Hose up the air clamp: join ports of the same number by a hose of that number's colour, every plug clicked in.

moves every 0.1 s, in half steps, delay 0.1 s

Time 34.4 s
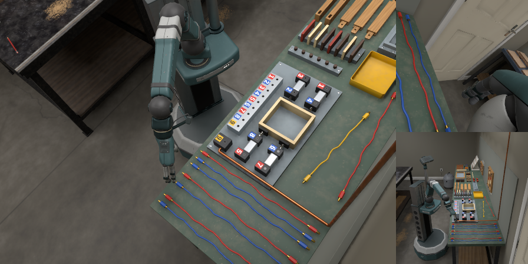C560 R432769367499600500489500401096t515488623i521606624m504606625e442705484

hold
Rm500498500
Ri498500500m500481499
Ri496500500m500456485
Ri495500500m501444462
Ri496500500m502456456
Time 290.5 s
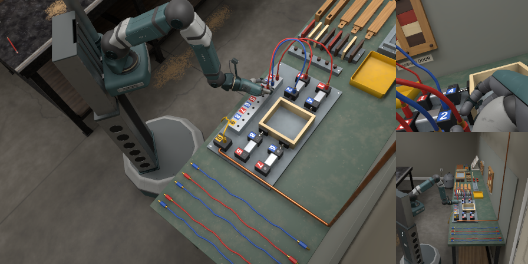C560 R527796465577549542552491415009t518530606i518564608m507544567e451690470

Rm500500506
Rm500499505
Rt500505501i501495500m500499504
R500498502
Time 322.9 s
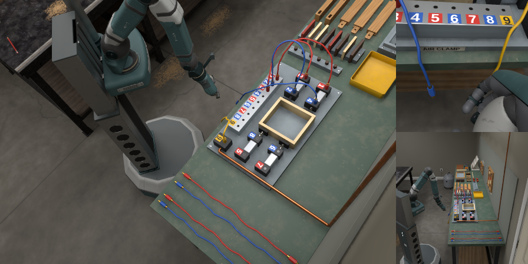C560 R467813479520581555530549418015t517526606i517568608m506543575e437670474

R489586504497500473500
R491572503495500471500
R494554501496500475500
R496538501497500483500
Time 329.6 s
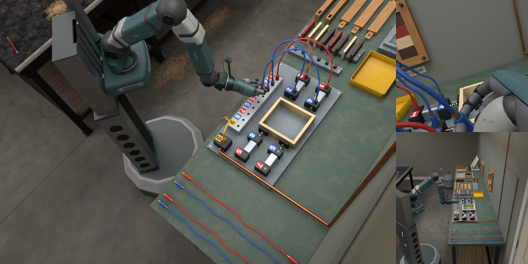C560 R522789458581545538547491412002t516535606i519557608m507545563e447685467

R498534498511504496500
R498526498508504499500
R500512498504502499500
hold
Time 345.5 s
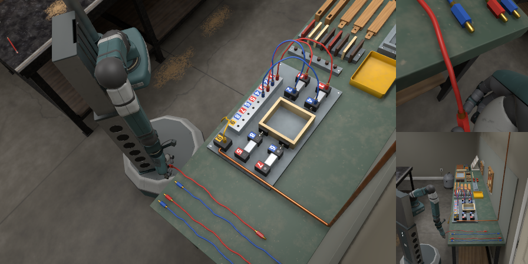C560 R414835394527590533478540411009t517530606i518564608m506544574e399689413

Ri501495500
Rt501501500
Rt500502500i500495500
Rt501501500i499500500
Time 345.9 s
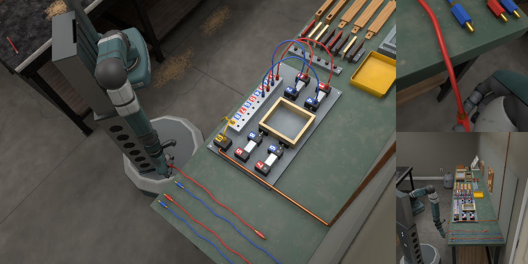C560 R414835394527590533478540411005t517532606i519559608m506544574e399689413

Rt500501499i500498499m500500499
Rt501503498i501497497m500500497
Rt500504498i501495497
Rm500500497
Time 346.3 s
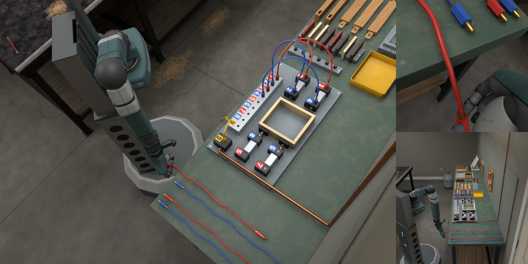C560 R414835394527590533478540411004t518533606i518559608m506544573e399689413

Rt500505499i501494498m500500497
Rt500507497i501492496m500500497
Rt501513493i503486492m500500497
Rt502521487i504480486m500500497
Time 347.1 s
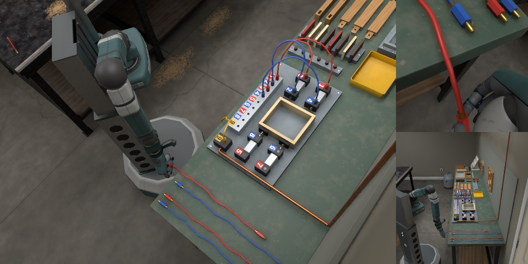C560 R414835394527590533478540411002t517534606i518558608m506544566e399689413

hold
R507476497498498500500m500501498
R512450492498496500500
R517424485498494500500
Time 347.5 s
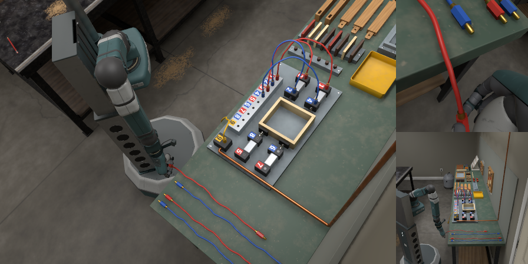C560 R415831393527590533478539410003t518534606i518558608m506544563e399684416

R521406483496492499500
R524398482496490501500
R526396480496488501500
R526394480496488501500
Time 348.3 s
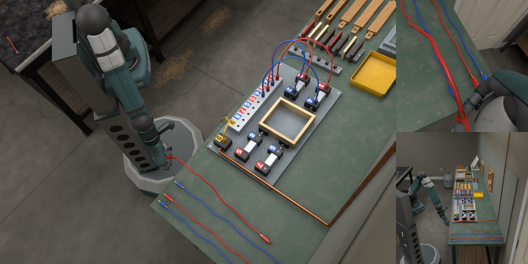C560 R423790385522593530492533406003t518534606i518558608m506545562e393658441

R522396478495486503500
R523394476493486503500
R522396478493484503500
R522396478493486503500
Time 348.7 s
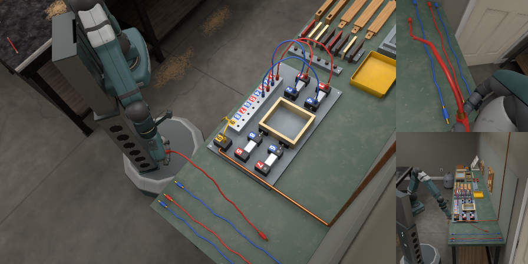C560 R427764379516595528503528404003t518534606i518558608m506545562e388650456

R522396478495486503500
R520396477495486503500
R520398477493486503500
R520400481493486503500
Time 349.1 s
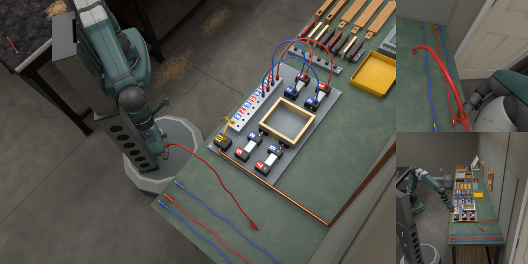C560 R431741374511596525513524404003t518534606i518558608m506545562e386648463

R516404489495488503500
R511410498496492501500
R505418505496492501500
R502422511498492502500
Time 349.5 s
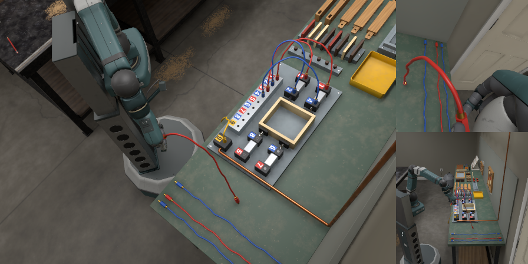C560 R434723372508597522520520404003t518534606i518558608m506545562e385647466

R502424514498494502500
R501424516498494502500
R502424521498492502500
R507426532500490502500
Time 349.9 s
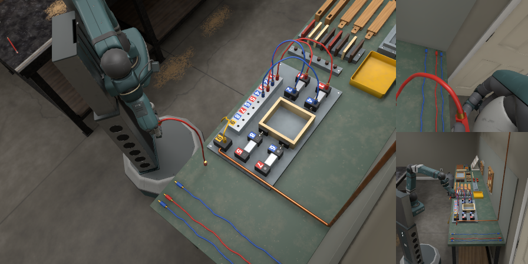C560 R434704375505598520525518405003t518534607i518558608m506545562e383646472

R511430543500488502500
R516438560501486504500
R519450576503482505500t501521487i505478484
R525466590505480505500
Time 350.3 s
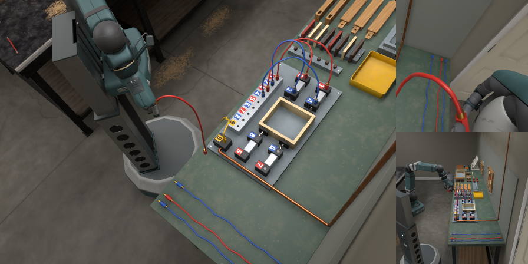C560 R435691383501598520533519407003t518534607i518558608m506545562e381645477

R531482599507478505500
R534492606507474505500
R534498608507472505500
R535500610507470507500
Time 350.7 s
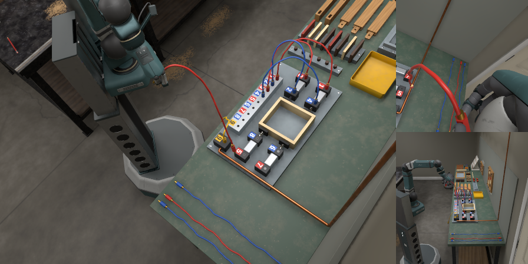C560 R440686404494597523547523415003t516534606i518558609m506545562e376645486

R535500610507468507500
R537500610507468507500
R537502610507466507500
R538508608508466510500
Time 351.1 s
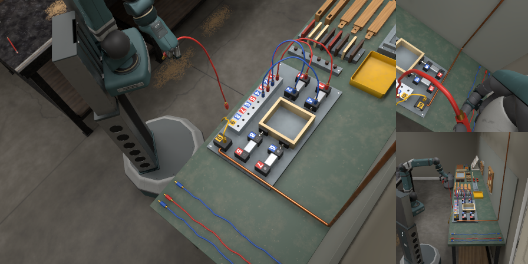C560 R447685430481595524566530432003t516534606i518558609m506545562e368646491

R540520605508466510500
R544540597505468507500
R543560589504472503500
R539580568501482496500
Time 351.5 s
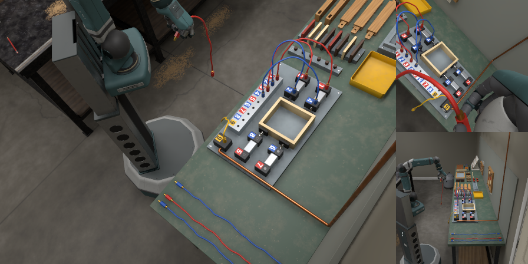C560 R454691450470593522579537452003t515534606i518558609m506545562e366646489

R535596545499492492500
R532604526498498489500
R530606513498502486500
R525606508496504479500
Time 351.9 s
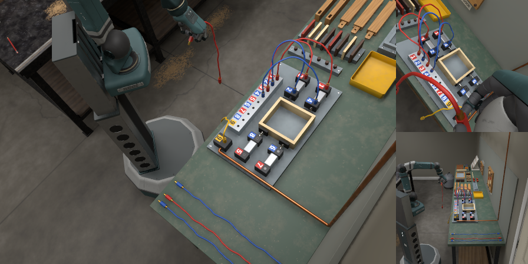C560 R461712457473594519584533456003t515534606i518558609m506545562e366646488

R524602504495504473500
R526598503493506468500
R530596501494508466500
R537588498498512465500
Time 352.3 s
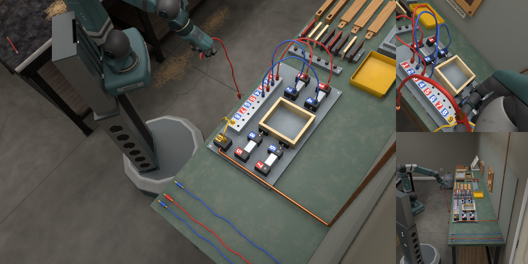C560 R466731458490598516587517453003t515534606i518558609m506545562e366646488

R541582495500514465500
R552578493506516468500
R561576490511520473500t505521487i505478482
R567574488515522474500
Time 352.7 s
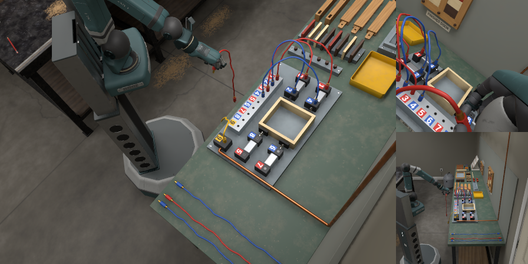C560 R478751457517597516582495443003t515534606i519558609m506545562e383645482

R569572488515522474500
R569570488517520475500
R571570488517520475500
R569570488519518475500
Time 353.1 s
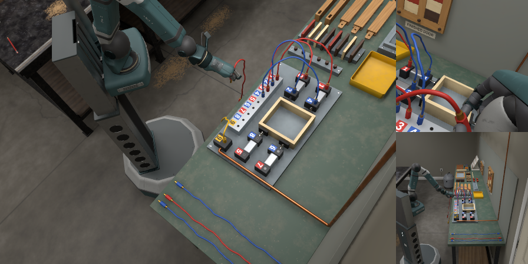C560 R494766454537590523571489430003t516534606i519558609m506545562e408652474

R569572488519518475500
R567570488519518475500
R561568486520516477500
R543564489517514483500
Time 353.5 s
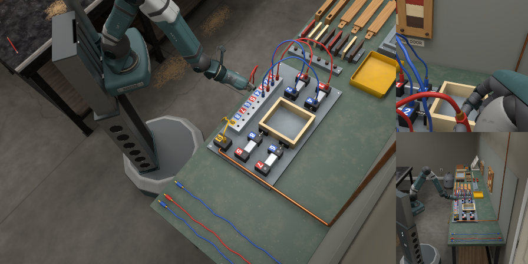C560 R508779452553580529561488421003t516534606i519558609m506545562e426662469

R524556492517512487500
R511548496514510490500
R503540496511508494500
R498536498511508496500
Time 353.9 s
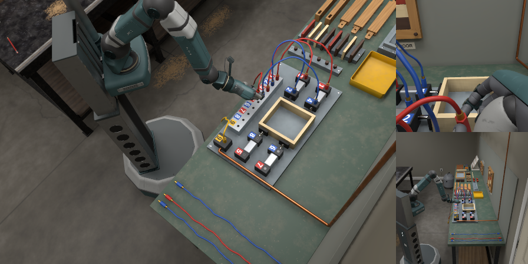C560 R516792451564570533552493415003t516534606i519558609m506545562e440676465

R498532498509506495500
R498518498505504497500
hold
R498500500
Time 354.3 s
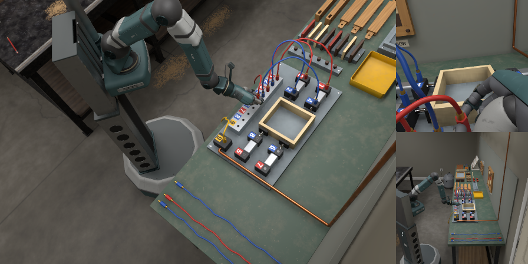C560 R516797451567566534548496413003t516534606i519558609m506545562e443680464

hold
hold
hold
Rt506521488
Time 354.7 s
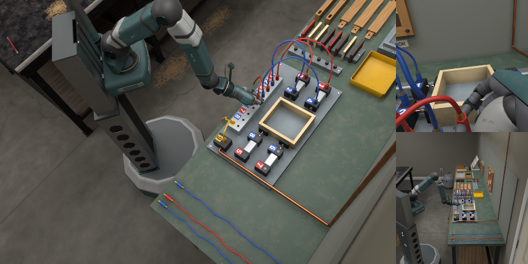C560 R516797451567566534548496413003t516534606i519558609m506545562e443680464

hold
hold
hold
hold
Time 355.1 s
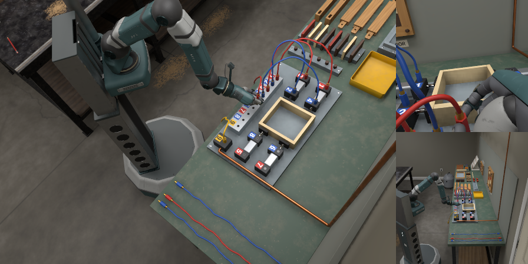C560 R516797451567566534548496413003t517534607i519558609m506545562e443680464

hold
hold
hold
hold
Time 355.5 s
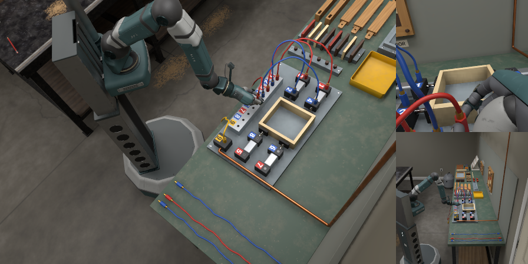C560 R516797451567566534548496413003t518533607i519557609m506545562e443680464

hold
R500504500507504495500
R500506498512508490500
R500506498509506494500
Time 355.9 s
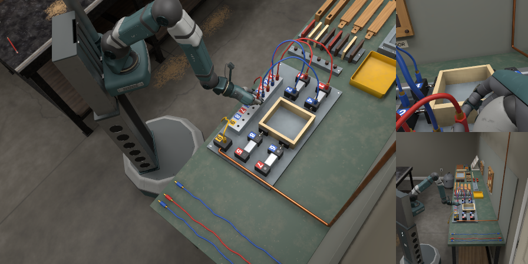C560 R516797451569564535546498411003t518533607i519557609m506545562e444682463

R498506498
R498508500
R500510500
R500512500
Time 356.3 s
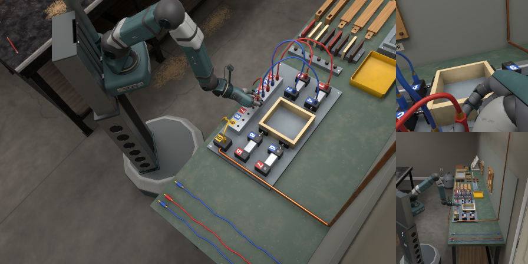C560 R516799451571561535545499411003t518533607i519557609m506545562e445684463

R500514500
R498516502500500500500
R495518503
hold
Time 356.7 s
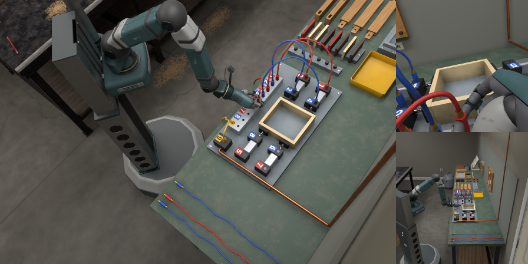C560 R516801450571561535545499411002t519534606i519557608m506545562e447686462

R498508502
Rt500520488
hold
hold
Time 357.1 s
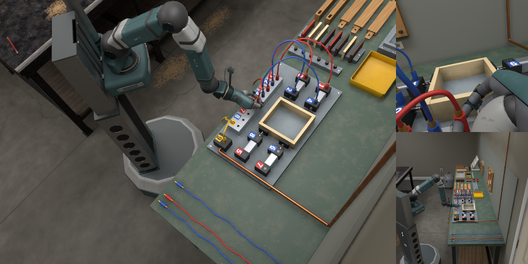C560 R516802450571561535545499411002t520534606i519557608m506545562e447686462

hold
hold
hold
hold
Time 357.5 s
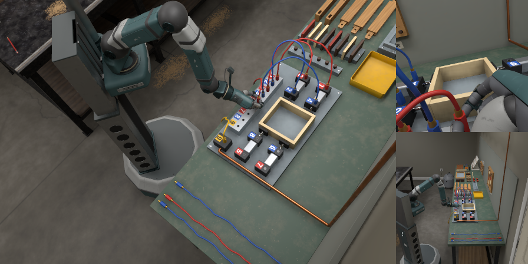C560 R516802450571561535545499411002t520534606i519557608m506545562e447686462

hold
hold
hold
hold
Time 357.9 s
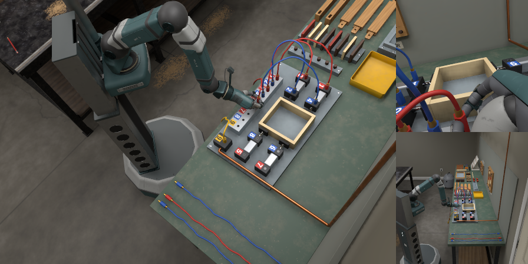C560 R516802450571561535545499411002t520534606i519557608m506545562e447686462

hold
R500504502t499518490i505480484
R502500500t499508496i502490494
R500490502t500499500i500501500
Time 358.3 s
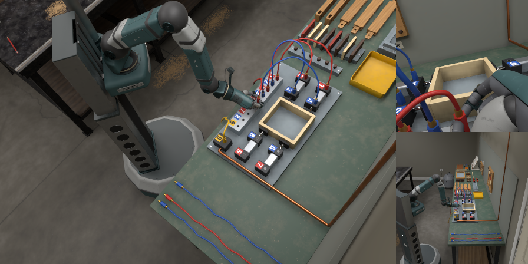C560 R516801450571561535545499411002t520534606i518557608m506545562e447686462

R498480502t500497500i500503500
R498474502t501496500i499505500
R496478501t501496501
Rt500498500i499504500m500499502
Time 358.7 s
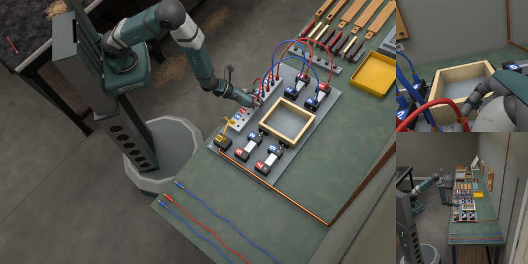C560 R515797451571561535545499411007t520531606i518561608m506545562e444682463

R502498500t499500500m500499506
Rt498501499i500502499m500500507
Rm500501507
Rm500500506
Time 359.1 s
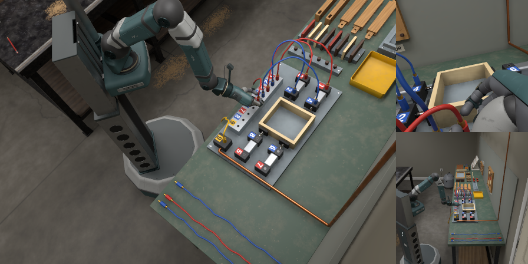C560 R516797451571561535545499411009t519530606i518564608m506544568e444682463

Rt499500500m500499505
hold
hold
R498500498
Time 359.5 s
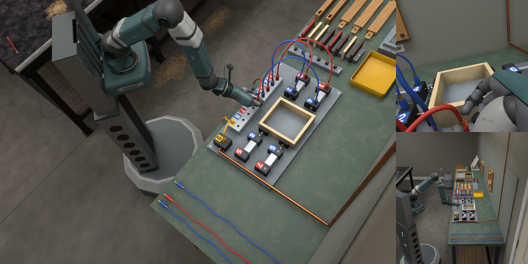C560 R516797451571561535545499411009t518530606i518565608m506543574e444682463

hold
R500500500
hold
hold
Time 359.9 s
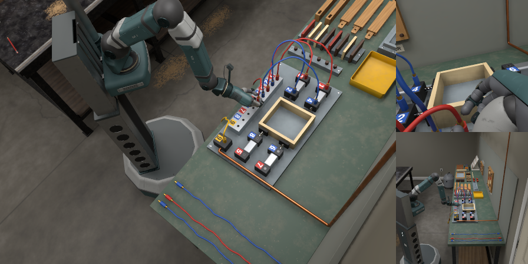C560 R515797451571561535545499411009t518530606i518565608m506543574e444682463

hold
hold
hold
hold
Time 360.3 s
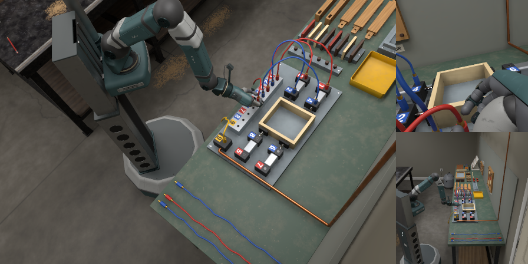C560 R515797451571561535545499411009t518530606i518565608m506543574e444682463

hold
hold
hold
hold
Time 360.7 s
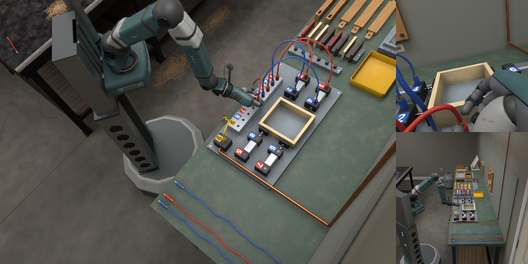C560 R515797451571561535545499411009t518530606i518565608m506543574e444682463

hold
hold
hold
hold
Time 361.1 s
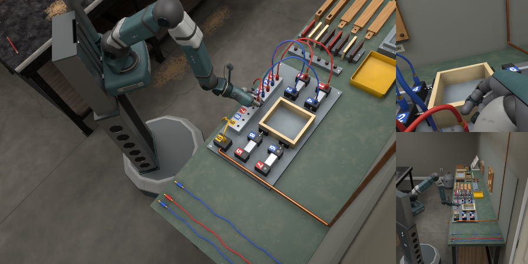C560 R515797451571561535545499411009t518530606i518565608m506543574e444682463

hold
hold
hold
hold
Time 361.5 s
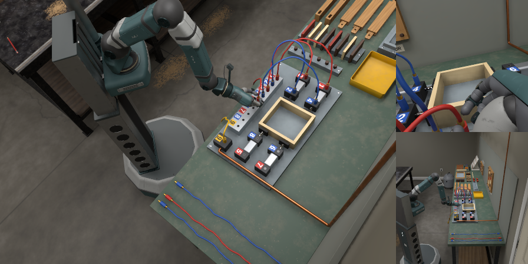C560 R515797451571561535545499411009t518530606i518565608m506543574e444682463

hold
hold
R502500502500500498500t500502500i500498500
R502498502t500505500i500495500
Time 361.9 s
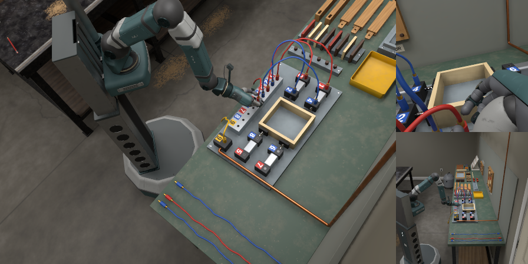C560 R515797451571561535545499411009t518530606i518565608m506543574e444682463

hold
Ri500495500
Ri501495500
Rt500501500i501495500
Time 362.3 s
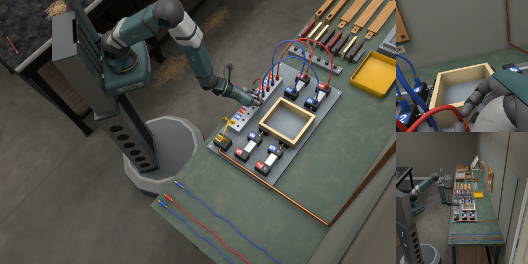C560 R516796451571561535545499411002t518534606i518560608m506543574e444682463

Rt500496500i501495500
R500502500t500498500i500499500
R500506500t501505497i501495497m500500499
R500510502t501513494i502490493m500500497
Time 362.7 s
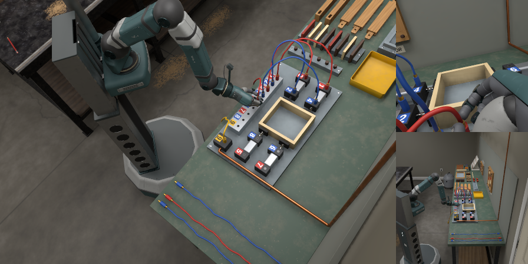C560 R516797451571561535545499411002t518533606i519555608m506543574e444682463

R500516502t502517491i503486490
R499526504t501516491i502485490m500500497
R499532504500498502500m500500497
R495538505i502485491m500500497
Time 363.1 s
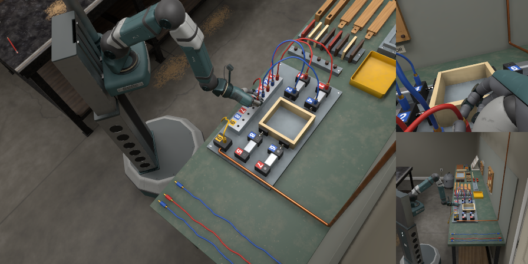C560 R516798451572560535545498411000t519536604i520555606m506543571e446685463

Rm500500497
R495530505t501514494m500500497
hold
Rt500514494i502485493m500500497
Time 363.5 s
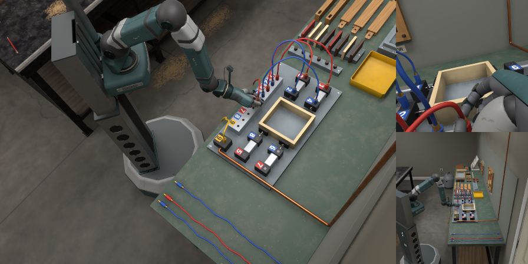C560 R516799451572560535545497411000t519537604i520555606m506543567e446685463

hold
hold
R495530505m500501498
hold
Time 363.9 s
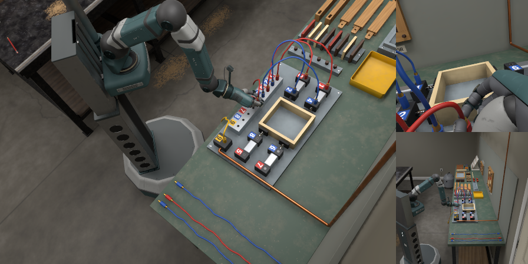C560 R516799451572560535545497411000t519537604i519555606m506543565e446685463

hold
hold
hold
hold
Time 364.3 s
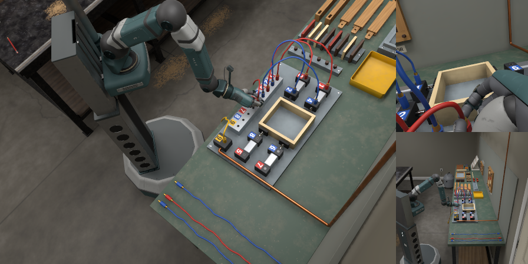C560 R516799451572560535545497411000t519537604i519555606m506544563e446685463

hold
hold
hold
hold
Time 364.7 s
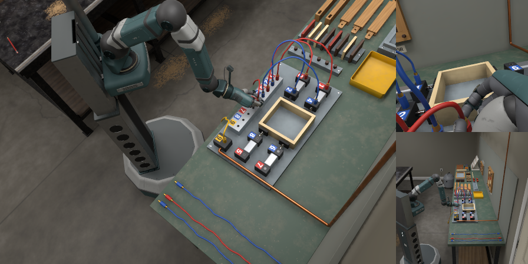C560 R516799451572560535545497411000t519537604i519555606m506544563e446685463

hold
hold
hold
R497516504502500502500m500501500
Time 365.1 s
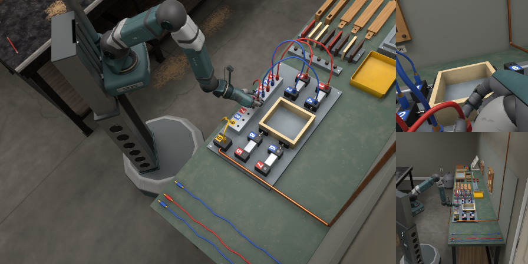C560 R516799451572560535545497411000t519537604i519555606m506544563e446685463

R496504499500502500500t500509498i502490497m500500501
R481494491t498494506i499506504m500499506
R464482484500506500500t498479508i497523506m500499509
R449458479499506508500t498475506i494528505m500501507
